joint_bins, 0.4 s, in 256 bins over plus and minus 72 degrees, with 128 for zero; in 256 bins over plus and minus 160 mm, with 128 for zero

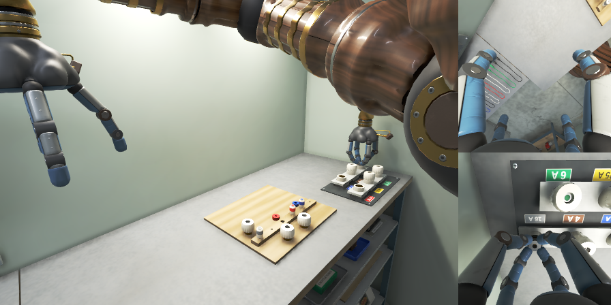R joints 84 98 -115 84 101 -66 -50, 542 -756 67, 0 0 -100, 70 71 0, 21, tips 0 -20 178, 20 0 178, 0 20 177, -20 -1 177. L joints -31 109 78 108 -111 -95 10, 578 453 391, 0 0 -100, 0 -100 0, 195, tips 0 110 179, 110 0 179, 0 -110 179, -110 0 179. Torso joints 314. Base. Camera 95 468 501, 74 -61 -30, -65 -76 -5

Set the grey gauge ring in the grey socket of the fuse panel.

128 128 128 128 128 128 128 34 128 122 130 136 128 131 128 135 131 121 128 130 128 128 128 128 128 128 128 255 128 128 128 128 128 128 128 128 128 128 128 128 128 128 128 128
